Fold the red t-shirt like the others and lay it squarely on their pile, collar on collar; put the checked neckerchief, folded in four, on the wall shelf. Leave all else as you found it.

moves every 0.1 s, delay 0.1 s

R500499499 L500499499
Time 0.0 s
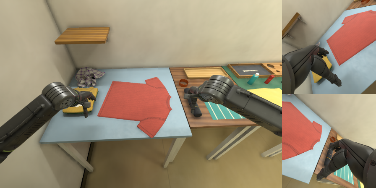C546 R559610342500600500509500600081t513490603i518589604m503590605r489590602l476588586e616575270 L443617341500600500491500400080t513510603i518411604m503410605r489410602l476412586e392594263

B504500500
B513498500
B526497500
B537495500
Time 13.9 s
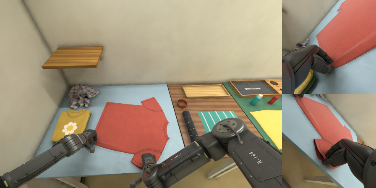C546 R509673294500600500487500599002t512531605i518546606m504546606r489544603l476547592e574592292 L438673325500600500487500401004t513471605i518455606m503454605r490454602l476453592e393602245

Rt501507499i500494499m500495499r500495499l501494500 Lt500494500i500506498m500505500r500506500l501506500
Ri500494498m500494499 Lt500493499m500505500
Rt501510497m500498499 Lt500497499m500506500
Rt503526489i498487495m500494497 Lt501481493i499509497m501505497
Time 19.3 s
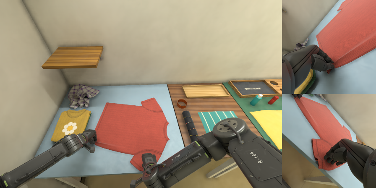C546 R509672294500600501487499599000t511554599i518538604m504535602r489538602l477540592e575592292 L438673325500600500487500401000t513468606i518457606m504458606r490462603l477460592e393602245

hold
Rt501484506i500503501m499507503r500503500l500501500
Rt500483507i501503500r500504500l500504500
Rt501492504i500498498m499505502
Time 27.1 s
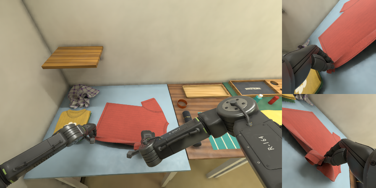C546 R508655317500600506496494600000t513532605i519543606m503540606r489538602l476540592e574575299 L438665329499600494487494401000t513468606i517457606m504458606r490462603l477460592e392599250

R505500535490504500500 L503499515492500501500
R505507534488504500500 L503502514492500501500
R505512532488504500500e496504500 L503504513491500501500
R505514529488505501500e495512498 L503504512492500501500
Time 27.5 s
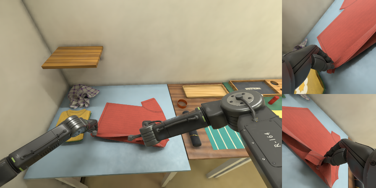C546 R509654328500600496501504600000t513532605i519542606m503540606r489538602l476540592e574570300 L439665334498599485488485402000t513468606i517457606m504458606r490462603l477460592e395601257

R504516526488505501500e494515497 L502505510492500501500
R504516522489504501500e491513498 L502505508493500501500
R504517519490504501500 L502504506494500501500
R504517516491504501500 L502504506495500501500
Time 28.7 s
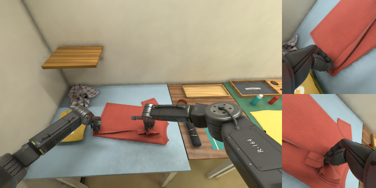C546 R511669343496594466511534593000t513533605i519543606m503540606r489538602l476540592e565581298 L440670340496594467488466407000t513468606i517457606m504458606r490462603l477460592e403604267

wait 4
R502499499
hold
hold
hold
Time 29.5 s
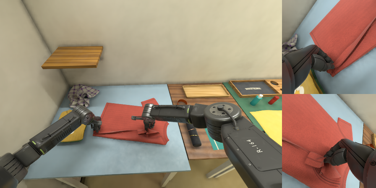C546 R511670343496594466511534593000t513533605i519543606m503540606r489538602l476540592e565581298 L440670340496594467488466407000t513468606i517457606m504458606r490462603l477460592e404604268

R501499499502500500500 L501499499502500500500
R501499499504500499500t505534480i497482490m501492494r500504501l499503500 L501499499504500499500t505464479i498518491m500508495r499496500l498496500
R501499499506500499500t501512494i499499498m500506498r500512501l498514502 L501500500506500499500t501486493i500500498m499496498r500491501l498490501
R500499500508500499500t500491499i499513500m500515499r500515500l499517500 L501500500508500499500t500508499i500488500m499489499r500484500l499483500
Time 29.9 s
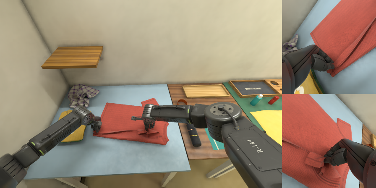C546 R511670343496595469512532594000t513533605i519543606m504541606r489540603l476541592e565581298 L440670340496595469488468406000t513468605i518457606m505457606r489460602l477459592e403604267

R501499501508501499500t499486500i499514500m499516500r500514500l500516500 L501500501508500499500t499513499i499484500m498485500r500485500l501483500
R501499502508500499500t500483500i499515499m499516500r501508499l502509498e499498501 L501499502508500499500t499517500i499485499m499486500r501490499
R501499502508500499500t500490500i500508499m500508500r500507500l501505499 L501499503508500499500t500510500i500492499m500492500r500492500l501494499
R501499503508500499500t500497500i500502500m500502500l501503499 L501500503508500499500t500503500i500499499m500498500
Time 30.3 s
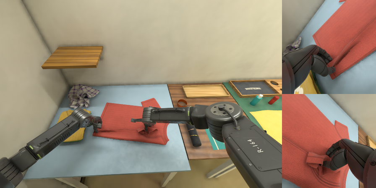C546 R512670344497597477512523596025t513521604i518559605m503559605r489555602l476559592e566581298 L440670341497597477488477404026t512480604i517441605m503441605r490445602l477441592e402604265

R501499503508500499500r500503500 L501500503508500499500i500501500r500497500
R501499504509500499500 L501499504509500499500
R502499505510499499500 L502499504511500499500
R502499507512499499500e504511495 L502499506512500499500
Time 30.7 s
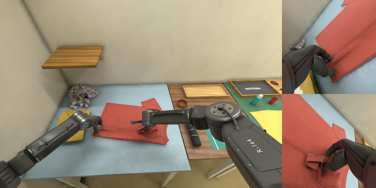C546 R512670346499599486512514598027t513519604i518559606m503559605r490559602l476561591e566581298 L440670343498599486488486402027t513481604i517441605m503441605r490441602l477439592e401605262

R502499510513498499500 L502499508513500499500
R502500512514498499500 L502499510514500498500
R503500514514498499500 L502499511514500498500
R503500514514498499500 L502500511513500498500
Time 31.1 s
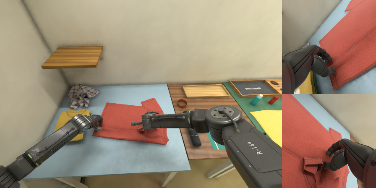C546 R512669350500600500510500599027t513519604i518559606m503559605r490559602l476561591e566583297 L440670346500600500487500401027t513480604i517441605m503441605r490441602l477439592e401606260

R503499514511498499500 L503499511511500499500
R503499515508499499500 L503499510508500499500
R504499516506499500500 L503499510506500499500
R503499516505499500500 L502499511505500500500
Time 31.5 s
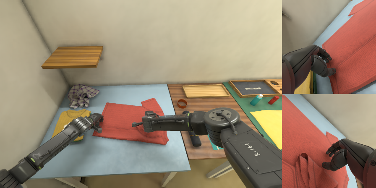C546 R513669355501599511508489599027t513519604i518559606m503559605r490559602l476561591e566586296 L441670350502599511487511401027t513480604i517441605m503441605r490441602l477439592e403609258

R503499517505498500500 L502499511505500500500
R503499517505498500500 L502498511505500500500
R503500516505499500500 L502498510505500499500
R503499515504499500500 L503498510504500499500
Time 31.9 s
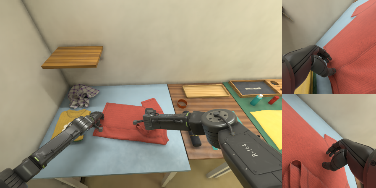C546 R514670361501599516507484598027t513519604i518559606m503559605r490559602l476561591e564587296 L441670354502599516488516402027t513480604i517441605m503441605r490441602l477439592e405610259

R503498514504499500500e491500501 L503497510504500500500
R503497512503498500500 L502496510503500500500
R503493511 L502491510
R503487510501498500500 L502487510
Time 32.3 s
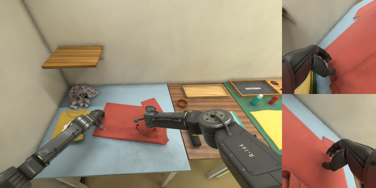C546 R514669366501598520505480598027t513519604i518559606m503559605r490559602l476561591e562587296 L442669358503598520488520403027t513480604i517441605m503441605r490441602l477439592e407611260

R502481509 L503481510
R502476508500498500500 L502476510
R502472507 L502471510
R502470506500498500500 L502470509
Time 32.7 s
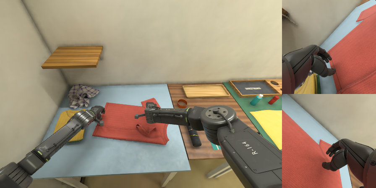C546 R515663369501598520503480598027t513519604i518559606m503559605r490559602l476561591e563584297 L443663361503598520488521403027t513480604i517441605m503441605r490441602l477439592e407609263

R501477503 L502477506
hold
hold
R501498499
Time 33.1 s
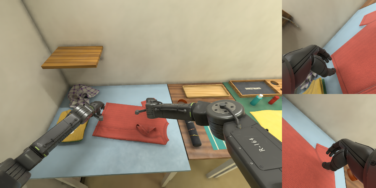C546 R515657371501598520502480598027t513519604i518559606m503559605r490559602l476561591e566579299 L443657364503598521488521403027t513480604i517441605m503441605r490441602l477439592e405607265

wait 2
R503499498 L502499499e500497503
R506499496501501500500 L505499498500501500500 B502501503
R510499493e507496500 L510499497 B505502506
R515500490500502500500 L514500496500502500500 B507504509
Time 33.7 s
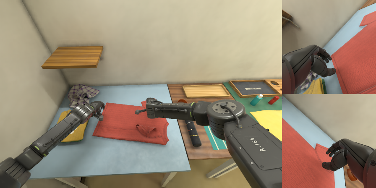C546 R515657371500598521502479598027t513519604i518559606m503559605r490559602l476561591e566579299 L443657364503598521487521403027t513480604i517441605m503441605r490441602l477439592e405607266

R520500488500503500500 L520500495500503500500 B508505512
R524500484500504500500 L524499492500504500500 B510506515
R528499480500504500500 L528499490500504500500 B512506516
R532499478500505500500 L531499489500504500500 B513507517
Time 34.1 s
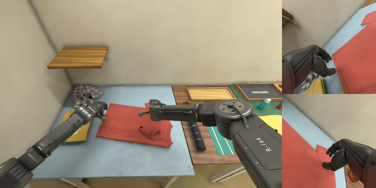C546 R521657367501598521505479598027t513519604i518559606m503559605r490559602l476561591e572578298 L449657362503598520485521403027t513480604i517441605m503441605r490441602l477439592e407608266

R534499477499505500500e531495492 L533499489500505500500 B514507519
R534499476499505500500e531494491 L534499488500505500500 B514508520
R533499475500505500500e530494490 L533499487500505500500 B514508519
R532500474500505500500 L532499487500505500500 B513507518
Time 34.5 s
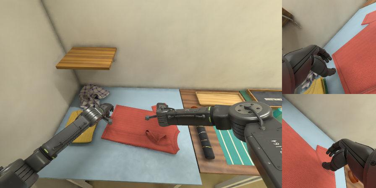C546 R531657360502598521510479597027t513519604i518559606m503559605r490559602l476561591e582577296 L458657359504598520480521404027t513480604i517441605m503441605r490441602l477439592e410611266

R530500475500505500500 L530499487500505500500 B512506517
R528500477500504500500 L528499488500504500500 B511506515
R524499480500504500500 L525499489500504500500 B510505513
R519499484 L520499491 B508504511
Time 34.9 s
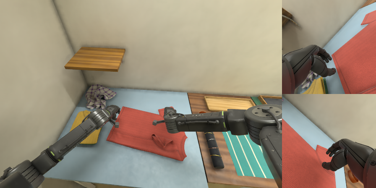C546 R541657353503598521515479597027t513519604i518559606m503559605r490559602l476561591e591576292 L468657355505598520475520405027t513480604i517441605m503441605r490441602l477439592e413613265

R514499487499502500500 L515499493500503500500 B505503508
R510500491 L509499494 B503502504
R505499494500501500500 L505499496
hold
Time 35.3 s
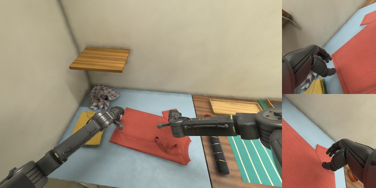C546 R546657348504598520517479596027t513519604i518559606m503559605r490559602l476561591e596576288 L474657353506598520472520406027t513480604i517441605m503441605r490441602l477439592e415614265

hold
hold
hold
hold
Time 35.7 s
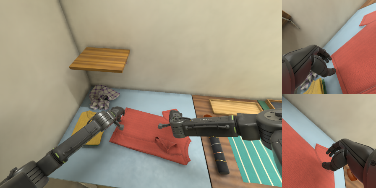C546 R546657348504598520518479596027t513519604i518559606m503559605r490559602l476561591e596576289 L474657353506598520472520406027t513480604i517441605m503441605r490441602l477439592e415614265

R504499505499501500500t500497500i500503500m500503500r500503500l500503500 L502501504499500500500t500502500i500498500m500498500r500498500l500498500
R509500511498502501500 L503503509498500501500
R514501518496503501500t500498500 L505506515497500501500
R516502523495504501500 L507508519496500501500
R518504526495505501500 L508509523496500501500
